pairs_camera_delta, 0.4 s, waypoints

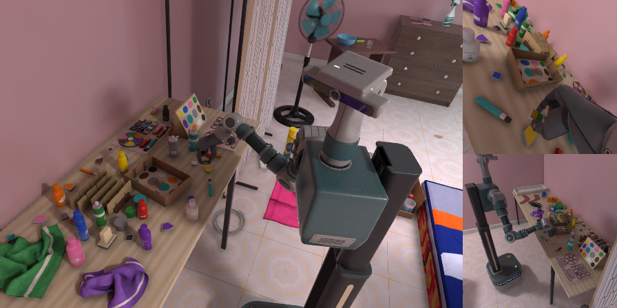R -112 33 1429, -9 79 60, -99 2 -17, 8, tips 15 31 124, 16 62 125, 6 45 65, -10 42 58, -22 41 53. Base. Camera 988, 9 -79 -61

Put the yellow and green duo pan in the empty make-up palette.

position x=+7 y=+1 z=+7 rotation rx=+0.1 ry=+2.9 rz=+2.0 grip=-8 thumb thumb_x=+0 thumb_y=+6 thumb_z=-2 index index_x=+0 index_y=-5 index_z=-1 middle middle_x=+0 middle_y=+0 middle_z=+0 ring ring_x=+1 ring_y=-1 ring_z=+0 little little_x=+1 little_y=-1 little_z=+1 | base forward=+0 left=+0 turn_left=+0.0
